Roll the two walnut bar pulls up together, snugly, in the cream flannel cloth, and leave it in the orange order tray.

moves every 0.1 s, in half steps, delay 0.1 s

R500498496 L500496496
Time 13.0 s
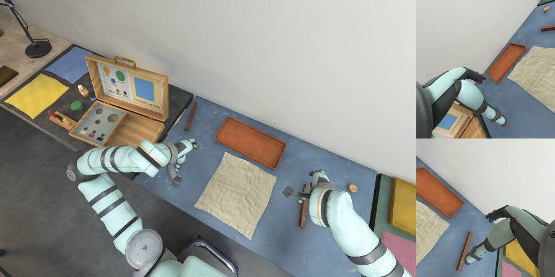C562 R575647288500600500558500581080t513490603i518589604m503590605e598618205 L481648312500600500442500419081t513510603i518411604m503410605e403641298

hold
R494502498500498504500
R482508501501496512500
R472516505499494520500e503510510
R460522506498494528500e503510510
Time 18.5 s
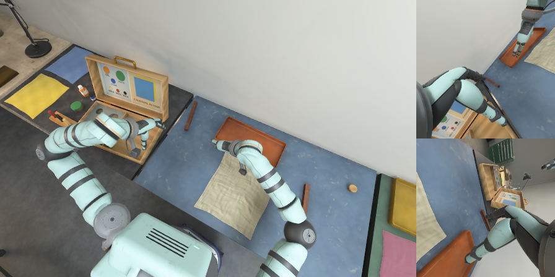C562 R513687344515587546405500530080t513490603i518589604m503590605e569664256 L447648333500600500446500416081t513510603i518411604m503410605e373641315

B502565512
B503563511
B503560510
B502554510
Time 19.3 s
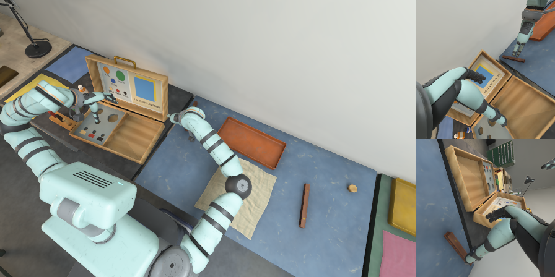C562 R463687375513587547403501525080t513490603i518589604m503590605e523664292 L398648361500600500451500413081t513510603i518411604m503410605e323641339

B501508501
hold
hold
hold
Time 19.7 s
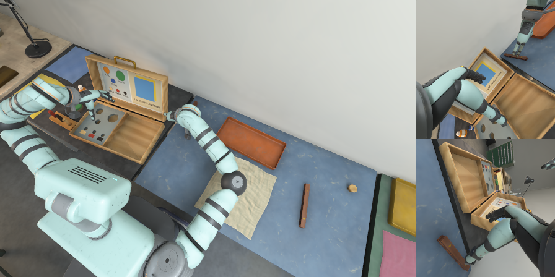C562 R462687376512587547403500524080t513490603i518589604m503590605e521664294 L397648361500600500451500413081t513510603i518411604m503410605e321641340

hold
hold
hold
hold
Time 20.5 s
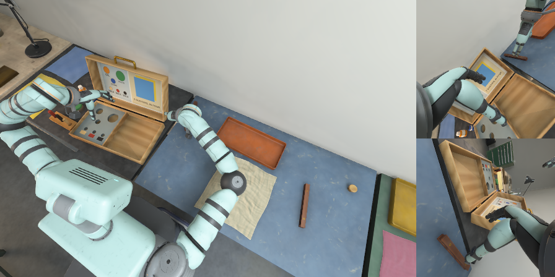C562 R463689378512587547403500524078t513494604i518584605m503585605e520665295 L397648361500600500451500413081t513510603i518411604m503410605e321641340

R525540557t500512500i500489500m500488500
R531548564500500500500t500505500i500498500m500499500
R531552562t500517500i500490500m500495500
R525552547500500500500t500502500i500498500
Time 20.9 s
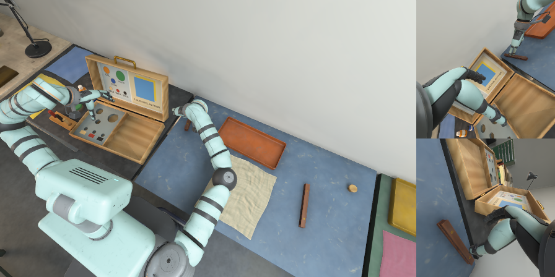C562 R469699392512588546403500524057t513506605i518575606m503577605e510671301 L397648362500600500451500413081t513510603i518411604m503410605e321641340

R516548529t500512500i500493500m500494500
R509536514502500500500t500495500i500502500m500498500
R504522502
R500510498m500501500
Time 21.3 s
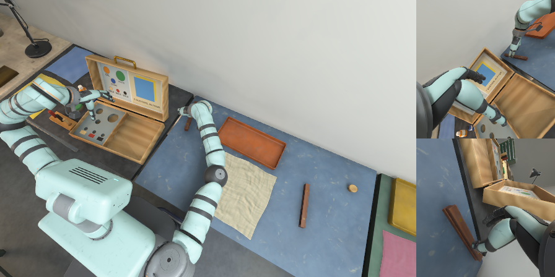C562 R472708397511588546403500524050t513509605i518571606m504572605e505675303 L397648361500600500451500413081t513510603i518411604m503410605e321641340

R500500496
hold
hold
R500504498t500501500i500499500m500497500
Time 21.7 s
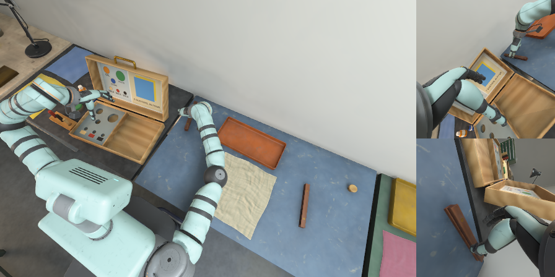C562 R472709397511588547403500524054t513506605i518572606m504573605e505676303 L397648361500600500451500413081t513510603i518411604m503410605e321641340

R500514500t500503500i500497500m500495500
R500524500m500495500
R500530500t500503500i500496500m500495500
R498530498t500503500i500496500m500495500
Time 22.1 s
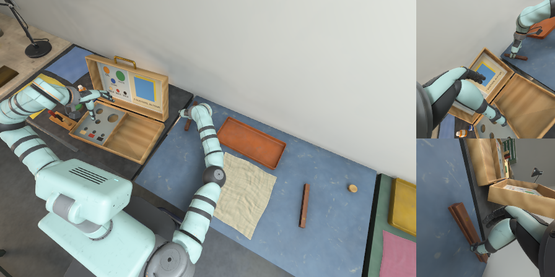C562 R471714398511588547403500524047t513508605i518570606m504568605e503678303 L397648362500600500451500413081t513510603i518411604m503410605e321641340

R500528496t500503500i500496500m500495500
R502520496t500504500i500495500m500495500
R500512496i500495500m500495500
Rt500504500i500494500m500495500
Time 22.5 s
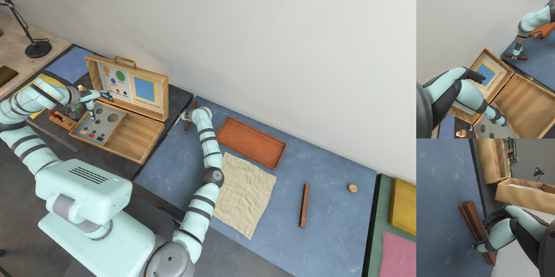C562 R471720398511588547403500524038t513512605i518564606m504562605e503681303 L397648361500600500451500413081t513510603i518411604m503410605e321641340

Rt500505500i500494500m500495500
Ri500493500m500495500
Rt500505500i500493500m500495500
Rt500506500i500493500m500495500
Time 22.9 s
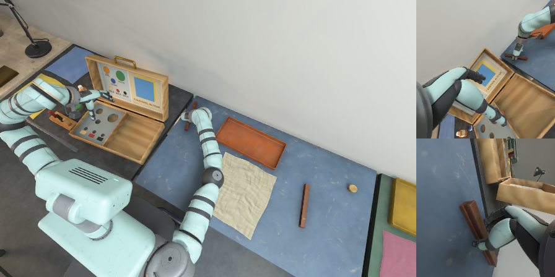C562 R471720398511588547403500524028t513516605i518558606m504556605e502681303 L397648361500600500451500413081t513510603i518411604m503410605e321641340

Rt500506500i500493500m500495500
Rt500506500i500493500m500495500
Rt500506500i500493500m500494500
R500490496t500501499i500498499m500494499
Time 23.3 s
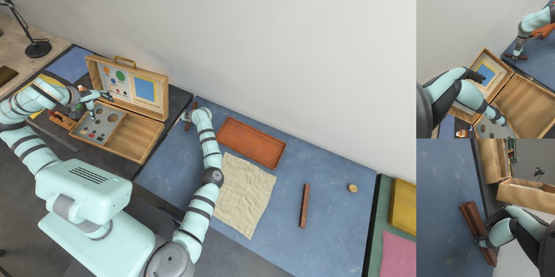C562 R471720398511588547403500524017t513521605i518550606m504551606e502681303 L397648361500600500451500413081t513510603i518411604m503410605e321641340

R502480496t500510497i500493497m500498498
R502464496t501518494i499489495m500497497
R500452494t502525492i499486495m500495497
R500446494t502523492
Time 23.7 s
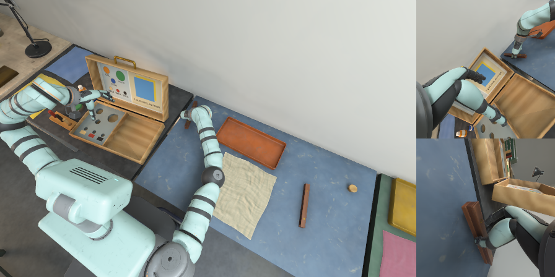C562 R471715398511588547403500524014t513522604i518549605m504550605e503680303 L397648362500600500451500413081t513510603i518411604m503410605e321641340

R502448496i499486494
R500460496t502521493m500493497e496474504
R500476496i499485493e498482504
R502486496
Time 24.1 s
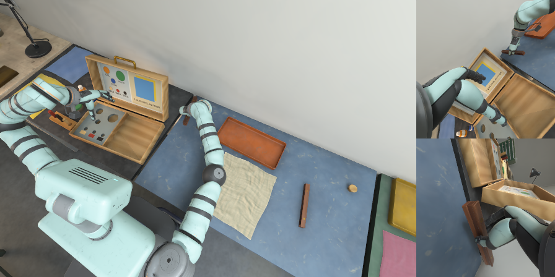C562 R471706398511588547403500524014t512523604i517549606m503550605e504673303 L397648361500600500451500413081t513510603i518411604m503410605e321641340

hold
hold
R500496496
hold
B499494500
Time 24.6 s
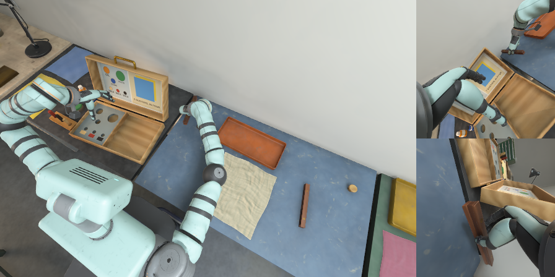C562 R471705398511588547403500524014t512523604i518549605m503550605e504673303 L397648361500600500451500413081t513510603i518411604m503410605e321641340

B496482501
B493470501
B490459501
B488450501
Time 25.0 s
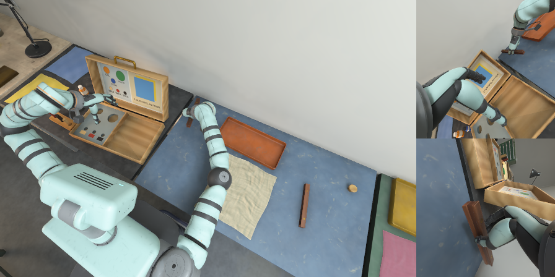C562 R480705390511588546403500524014t512523604i518549605m503550605e514673295 L406648354500600500451500413081t513510603i518411604m503410605e331641332

B487444501
B487441501
B487440502
B487442502
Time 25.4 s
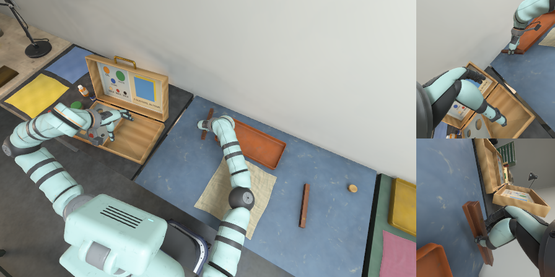C562 R497705374511588547403500523014t512523604i518549605m503550605e528673282 L423648337500600500451500413081t513510603i518411604m503410605e344641318

B488447501
B489454500
B492463501
B494474501
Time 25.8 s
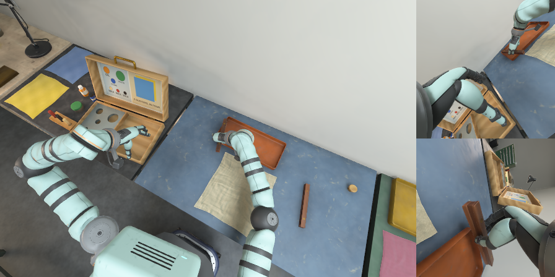C562 R514705359511588547403500523014t512523604i518549605m503550605e545673267 L440648322500600500452500412081t513510603i518411604m503410605e362641301

B497487500
hold
hold
hold
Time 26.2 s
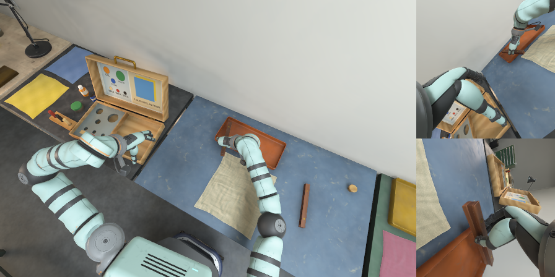C562 R517705356511588547403500523014t512523604i518549605m503550605e551673262 L444648319500600500452500412081t513510603i518411604m503410605e367641296

hold
hold
hold
hold
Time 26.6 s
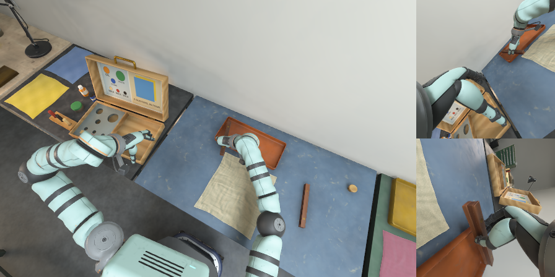C562 R517705356511588547403500523014t512523604i518549605m503550605e551673262 L443648319500600500452500412081t513510603i518411604m503410605e367641297

hold
hold
R502496494
R513496483t503521493i499485494m501492496
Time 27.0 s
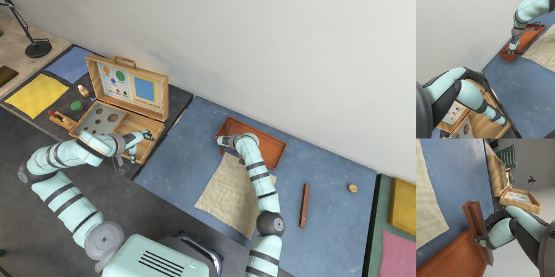C562 R517705356511588547403500523014t512523604i518549605m503550605e551673262 L443648319500600500452500412081t513510603i518411604m503410605e367641296

R526498471
R546498453500502500500
R561498439
R572500428500502500500
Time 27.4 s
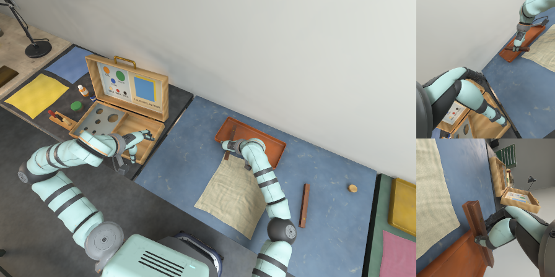C562 R524705349512588547403500524014t513523604i517549606m503550605e560675257 L443648319500600500452500412081t513510603i518411604m503410605e367641297

R576500424500504500500
R578498422
R578500422498502502500e566504426
R578500424498502502500
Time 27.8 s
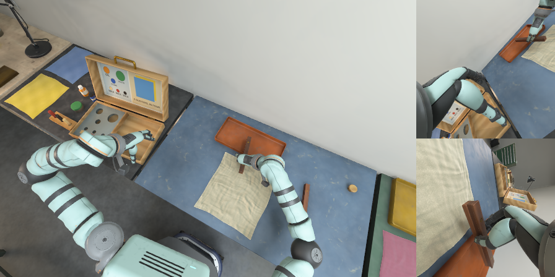C562 R541706333513587547403500526014t513523604i517549606m503550605e578679242 L443648319500600500452500412081t513510603i518411604m503410605e367641296

R578500424500502500500
R578500424500502500500
R578500424498502500500
R578500424498502500500
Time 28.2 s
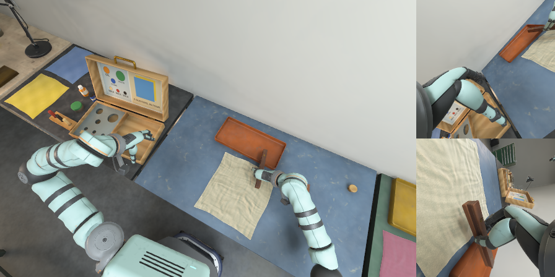C562 R558707316513587547404500528014t513523604i517549606m503550605e590679224 L443648319500600500452500412081t513510603i518411604m503410605e367641296

R576500424498502500500
R576500424500504500500
R578500424
R576502424498502500500
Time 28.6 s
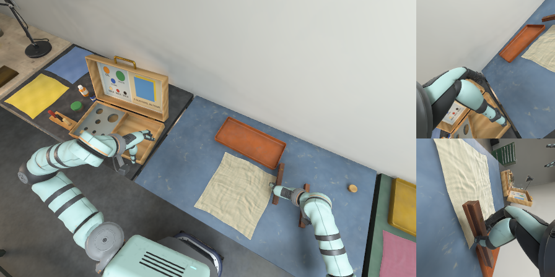C562 R577708298515587546405500530013t513523604i517549606m503550605e597677201 L443648319500600500452500412081t513510603i518411604m503410605e367641296

R572504428498502500500e506482434
R559512443500502500500t501521493m500493497e503488448
R542520460500502500500
R523532479
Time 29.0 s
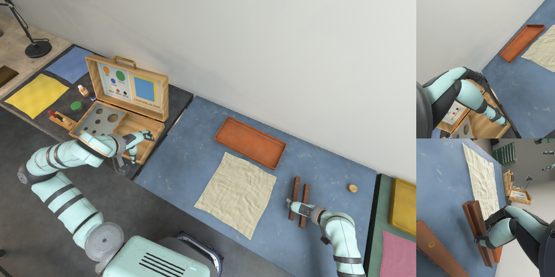C562 R589710286515587546405500531013t513523604i517549606m503550605e598675190 L443648319500600500452500412081t513510603i518411604m503410605e367641296

R508538492
R500534496
R498526498
R498516498
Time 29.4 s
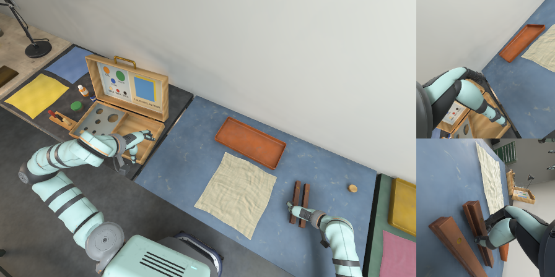C562 R591718284515588546405500532014t513523604i517549606m503550605e598678187 L443648319500600500452500412081t513510603i518411604m503410605e367641297

R498508498
hold
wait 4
R496498500
hold
